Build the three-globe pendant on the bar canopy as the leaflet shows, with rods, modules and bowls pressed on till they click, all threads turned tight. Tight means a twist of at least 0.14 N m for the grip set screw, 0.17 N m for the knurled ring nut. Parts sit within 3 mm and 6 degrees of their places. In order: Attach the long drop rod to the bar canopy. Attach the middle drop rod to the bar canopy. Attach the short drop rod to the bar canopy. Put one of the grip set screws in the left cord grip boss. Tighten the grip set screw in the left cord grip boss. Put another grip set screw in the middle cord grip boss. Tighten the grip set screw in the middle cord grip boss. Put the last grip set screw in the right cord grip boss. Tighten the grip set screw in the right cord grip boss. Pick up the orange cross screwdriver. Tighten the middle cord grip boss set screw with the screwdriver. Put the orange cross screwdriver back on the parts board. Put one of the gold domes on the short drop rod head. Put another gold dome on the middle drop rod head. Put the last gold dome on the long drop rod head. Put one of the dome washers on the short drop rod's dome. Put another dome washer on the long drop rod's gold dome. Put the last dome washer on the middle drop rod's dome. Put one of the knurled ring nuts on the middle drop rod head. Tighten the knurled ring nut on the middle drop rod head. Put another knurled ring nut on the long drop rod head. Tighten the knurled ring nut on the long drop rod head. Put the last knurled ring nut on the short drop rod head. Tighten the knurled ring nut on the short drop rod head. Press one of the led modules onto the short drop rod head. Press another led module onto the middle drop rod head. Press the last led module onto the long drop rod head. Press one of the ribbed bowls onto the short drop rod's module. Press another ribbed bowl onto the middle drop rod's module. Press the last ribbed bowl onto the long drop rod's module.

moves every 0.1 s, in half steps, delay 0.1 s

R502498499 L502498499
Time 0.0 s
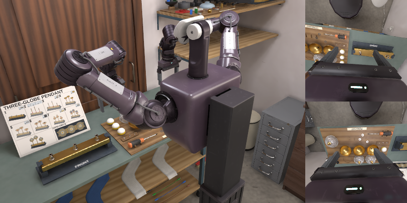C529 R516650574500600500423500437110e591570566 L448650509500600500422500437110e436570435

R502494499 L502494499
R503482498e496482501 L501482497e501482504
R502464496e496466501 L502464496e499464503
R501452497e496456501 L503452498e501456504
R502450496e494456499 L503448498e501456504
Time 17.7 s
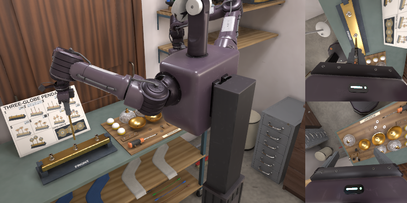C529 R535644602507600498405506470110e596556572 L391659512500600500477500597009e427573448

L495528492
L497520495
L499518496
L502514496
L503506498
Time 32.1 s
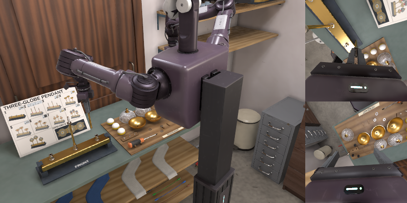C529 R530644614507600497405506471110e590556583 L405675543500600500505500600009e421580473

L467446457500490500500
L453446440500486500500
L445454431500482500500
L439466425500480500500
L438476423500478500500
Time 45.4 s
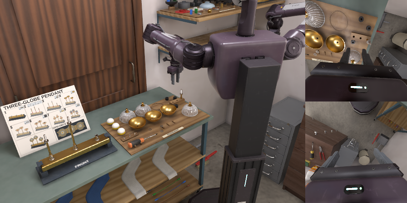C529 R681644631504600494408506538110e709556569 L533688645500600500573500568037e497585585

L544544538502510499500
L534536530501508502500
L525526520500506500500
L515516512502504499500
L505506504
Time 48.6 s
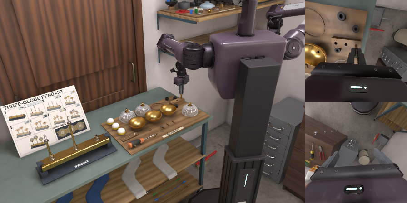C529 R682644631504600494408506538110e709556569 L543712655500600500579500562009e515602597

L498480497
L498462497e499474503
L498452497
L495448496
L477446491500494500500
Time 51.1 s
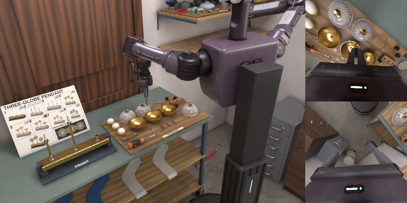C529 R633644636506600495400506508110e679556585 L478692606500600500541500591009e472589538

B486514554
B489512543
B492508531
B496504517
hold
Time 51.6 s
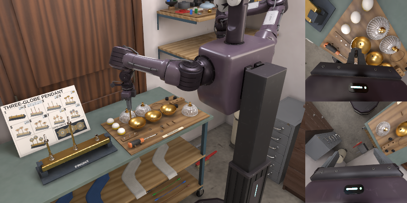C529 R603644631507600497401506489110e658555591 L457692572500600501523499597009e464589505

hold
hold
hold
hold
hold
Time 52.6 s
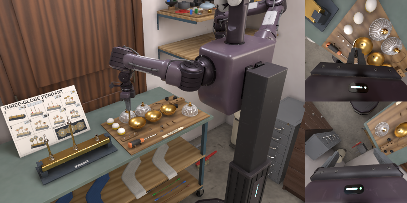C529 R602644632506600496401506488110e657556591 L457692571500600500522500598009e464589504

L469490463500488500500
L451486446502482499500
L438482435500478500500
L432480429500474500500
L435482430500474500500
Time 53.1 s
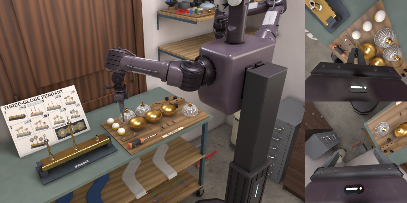C529 R602644632506600496401506488110e657556591 L447689561500600500509500600009e461588494

L436482432500476500500
L434480431500476500500e495490460
L435480430500474500500e497492466
L437480433498474501500
L445484441498478501500
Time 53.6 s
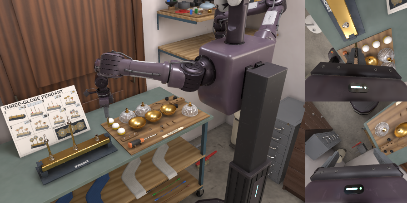C529 R602644632506600496401506488110e657555591 L428684542500600501484499599009e458587478

L453486450500484500500
L469490463500488500500
L483492478500492500500
L492496488498496501500
hold
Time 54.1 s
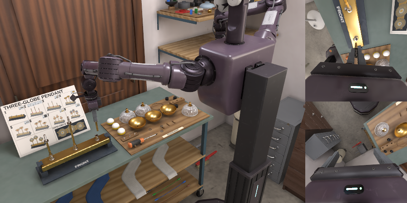C529 R602644632507600496401506488110e657555591 L416681530500600500470500595009e458587472

L503498501500500500500
hold
hold
hold
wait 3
L504496499
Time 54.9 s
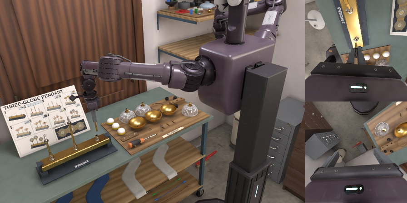C529 R602644632507600496401506488110e657555591 L416681529500600500469500595009e458587473

hold
hold
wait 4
L496514498
L491528497
L492528495
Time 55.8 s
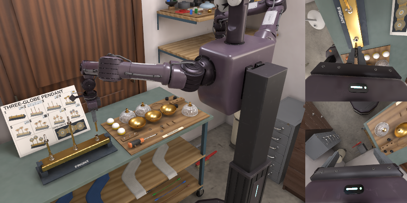C529 R602644632506600496401506488110e657555591 L415683529500600500469500595009e458589474

L496520498
L500516500
L502512499e498518508
L503506498e499514506
hold
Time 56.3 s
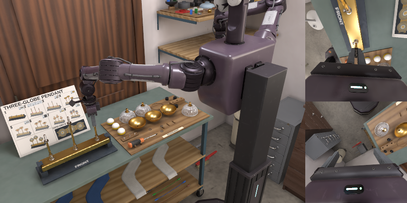C529 R602644632506600497401506488110e657555591 L414689529500600500469500595009e458591475

hold
hold
L502514499
L502528499
L503530498
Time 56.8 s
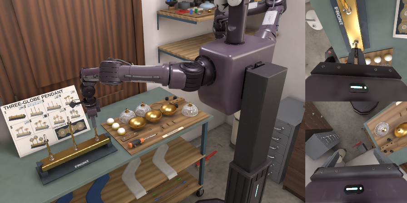C529 R602644632506600497401506488110e657555591 L414692529500600500469500595009e457592475

L502524499
L502518499
hold
hold
hold
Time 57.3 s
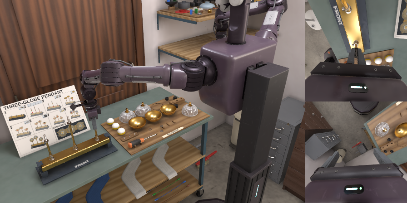C529 R603644632506600497401506488110e656555592 L414694529500600500469500595009e457594477

hold
hold
L501506497
L501498497
L502494499
hold
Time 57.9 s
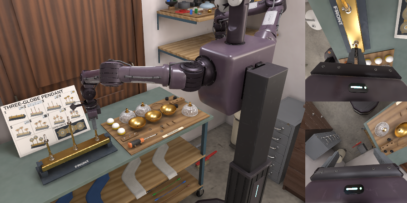C529 R602644632507600496401506488110e656556591 L414694529500600500469500595009e457594476

hold
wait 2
L502496499
L502498499500500500516
hold
hold
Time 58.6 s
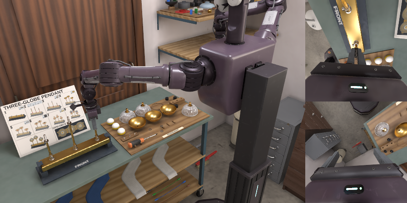C529 R602644632506600497401506488110e657555591 L414694529500600500469500595009e457594476

hold
L503500498
hold
hold
hold
L503476498
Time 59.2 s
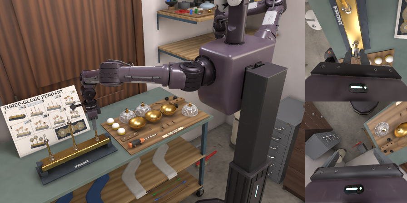C529 R602644632507600496401506488110e657555591 L414694529500600500469500595025e457594476

L506452501500500500512
L523442509
L544450517
L565492529
L577538538
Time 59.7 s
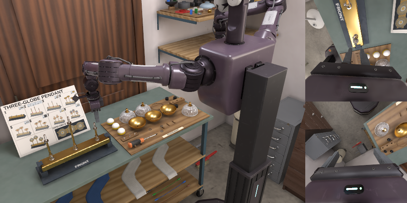C529 R602644632507600496401506488110e657555591 L420683533500600500469500595026e458590472

L580566538500500500500
L573572538
L570578533
L566580531
L556578523
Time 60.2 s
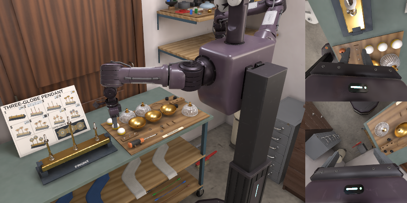C529 R602644632507600496401506488110e657555591 L441702543500600500469500595037e457597479

L544570519e507534543
L527554511502498499500e507522533
L515536505
L506516501501500502500
L503504498
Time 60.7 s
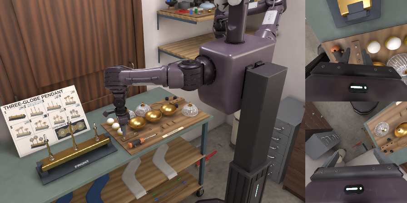C529 R602644632506600496401506488110e657555591 L449718548500600500468500595037e459604487

L501498497
hold
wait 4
L501498497
hold
hold
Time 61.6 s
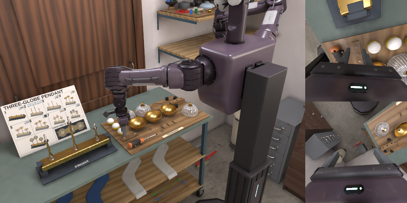C529 R602644632506600496401506488110e657555591 L449718548500600500468500595037e459604487

L502522499500500500486
L502542499
L502542499
L502528499
L501514497
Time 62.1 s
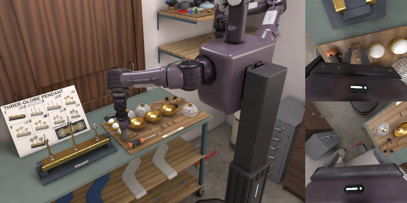C529 R602644632506600496401506488110e657555591 L449726548500600500468500595023e460609491

hold
hold
L502498499500500500478
hold
hold
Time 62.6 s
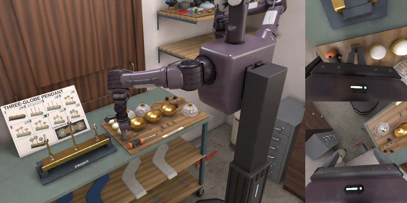C529 R602644632506600496401506488110e657555591 L449727548500600500468500595008e460610491

hold
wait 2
L501474497
L504448502503498498500
L518430520509496492500
L535422542516494485500
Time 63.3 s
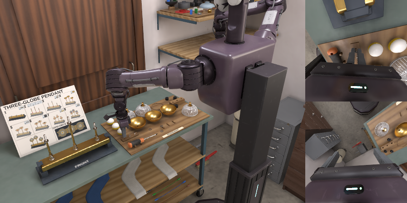C529 R602644632506600496401506488110e657555591 L449721548500600501468499595008e459607488

L548424562525490479500
L555432577530486473500e496492483
L553432585535484470500e498494482
L547428586540480469500
L532422586543474467500
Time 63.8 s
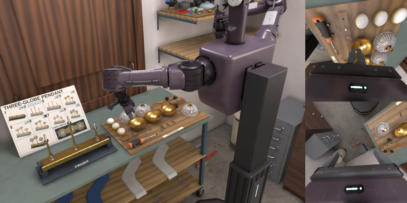C529 R602644632506600496401506488110e657555591 L463699569521593530454482587008e458603479

L516416580547470467500
L487406568553466468500
L457404552555460471500
L430412522553458475500
L412424493547458481500
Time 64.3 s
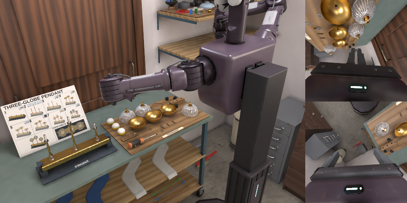C529 R602644632506600496401506488110e657555591 L462677588528564572426467558008e458607466

L404442467541460490500
L403456451533464495500
L406468437528466499500
L413476425523468502500
L419482419520472506500
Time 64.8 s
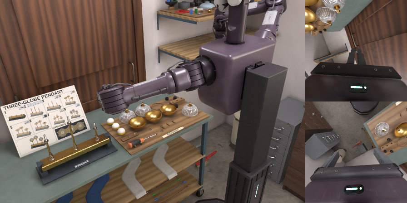C529 R602644632506600496401506488110e657555591 L436662578502532595409461515008e463608447

L425488415516474506500
L429494410513474508500
L434496407511476510500
L442498404511478510500
L445500402509478511500
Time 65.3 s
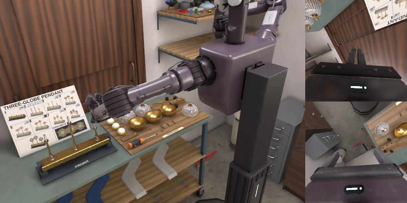C529 R602644632506600496401506488110e657555591 L415659554476517596412455486008e468603436

L452504400508478512500
L455508398506480513500
L459514398504482514500
L464518397503482515500
L468528399502482513500
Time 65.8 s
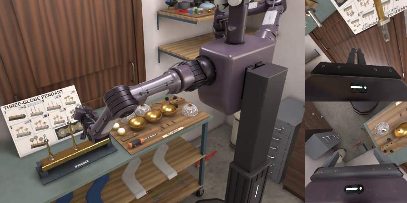C529 R602644632506600496401506488110e656555592 L401662523455506589423446465008e471600431

L473538403500484514500
L479556413499486513500
L484570424499488510500e483568540
L489582447501490509500e487582554
L494584473500494507500
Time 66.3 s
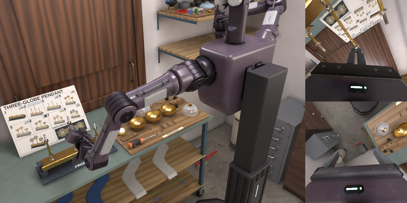C529 R602644632506600497401506488110e656555592 L394675500444502583434438457008e468609436

L501582487
L504568495
L503558498
L502550499
L502530499
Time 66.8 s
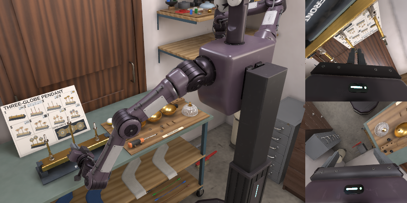C529 R602644632507600497401506488110e657555591 L394696496443500582437436456008e472634447

hold
hold
hold
hold
L504498499
L506498501
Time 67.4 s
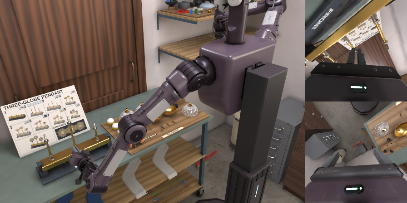C529 R602644632507600497401506488110e656555591 L393700496442500581437436456008e475641449

hold
L503496501
hold
hold
B500501500
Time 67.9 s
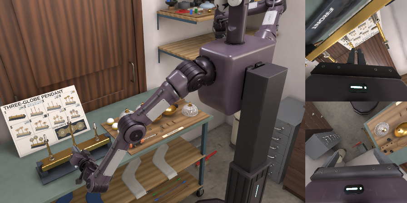C529 R602644632507600497401506488110e656555591 L394700496442500581437436456008e475640449

B500508501
B500521501
B500534501
B500542502
B500543503
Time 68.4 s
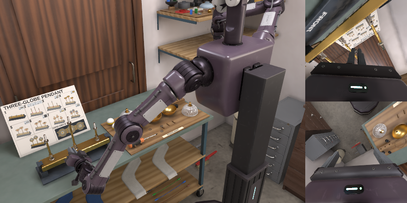C529 R597645628506600496401505488110e649555587 L388698492442500581438435456008e468640444

B500538503
B500526501
B500511500
hold
hold
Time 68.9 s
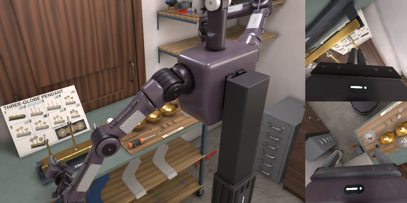C529 R578643616507600497401507487110e635556577 L372701478441500581437436455008e454639433

hold
hold
hold
hold
hold
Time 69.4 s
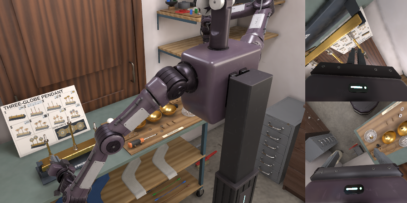C529 R580644617507600497401506487110e635555578 L374700480441500581438436455008e455640433

hold
hold
L504504499
R501498497 L502512496
L503514498
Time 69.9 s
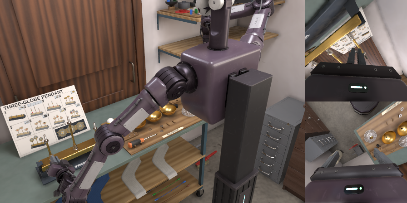C529 R581644617506600496401506487110e635555578 L374700480441500581438436455008e456641434

L504510509501502502500
L505510511e535546520
L505514492500498500500e532536513
L500522486499496498500e525524505
L496518501500498500500e513512506
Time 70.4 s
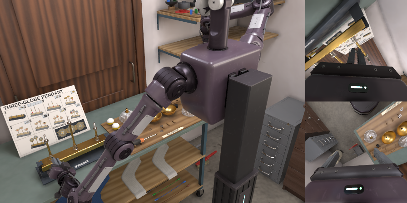C529 R580644617507600497401506487110e635555577 L374704480442500581438436455008e464652438

L489508517e508514523
L485508521e502512529
L484504523e497502517
L488498518e493496504
hold
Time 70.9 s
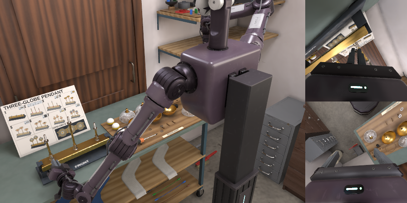C529 R580644617507600496401506487110e635555578 L370708484441500581438436455008e465655442

L502496499
hold
hold
hold
hold
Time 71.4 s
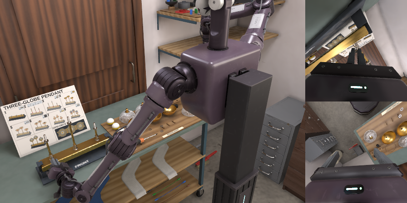C529 R580644617507600497401506487110e635555577 L370708485441500581438436455008e465654442

hold
hold
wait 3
L502498499
hold
hold
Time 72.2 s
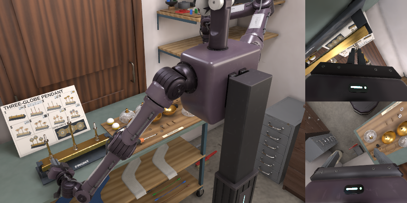C529 R580644617507600497401506487110e635555577 L370708485441500581438436455008e465654442

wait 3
L496498505
L490498511e495498508
L492500513499500498500e494496502
L494498509e496496501
Le497498502
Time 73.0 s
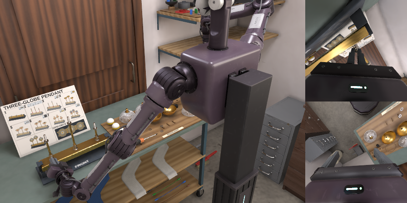C529 R580644617507600497401506487110e635555578 L368709487441501581437436455008e464654443

hold
L502498499
hold
hold
hold
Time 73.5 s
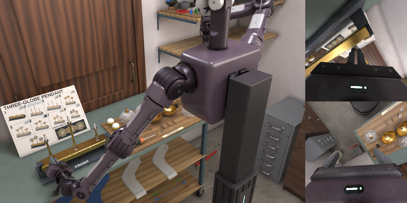C529 R580644617507600497401506487110e635555577 L367709487441501581437436455008e464654443

L502498499479500530500e501500504
L502496499457500559500e498500501
L502496499447500573500e498500501
L500496500443500580500e499500503
L500498500439500585500e501500504
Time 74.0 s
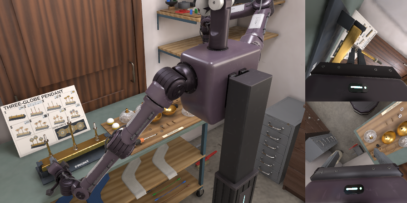C529 R580644617507600497401506487110e635556577 L367708487441501581467409477008e464654443

L500498500439500585500e499500503
L500498500439498585500e500500500
L500498500439498585500e501502504
L500498500439500585500e500502507
L500498500439500585500e501502504
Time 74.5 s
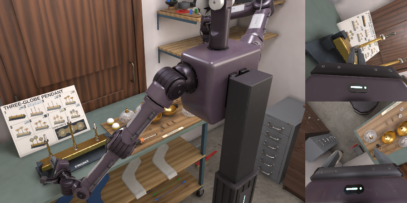C529 R580644617507600497401506487110e635555578 L367708487440500580551423539008e464654443

L500498500439500585500e499500503
L500498500439498585500e499500503
L500498500439498585500e500502507
L500498500439500585500e501502509
L500498500439500585500e499500506
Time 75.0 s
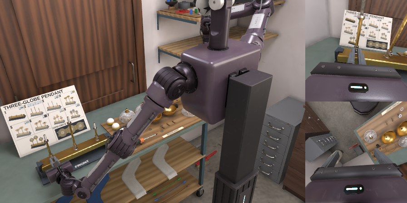C529 R580644617507600497401506487110e635555578 L367708487440499580580504560008e465655444

L500498500439498585500e499500503
L500498500439498585500e499502506
L500498500439498585500e499502513
L500498500445500577500e499500510
L500498500455500563510
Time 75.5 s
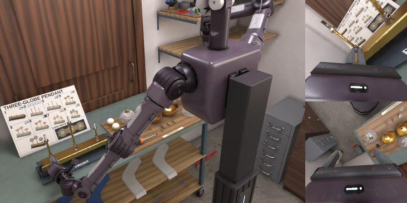C529 R580644617507600497401506487110e635555578 L368708488441498581538587530008e465655445

L500498500474498536507
hold
L502498499498500501500
L502498499504500495500
L503498498522500471500e499496484
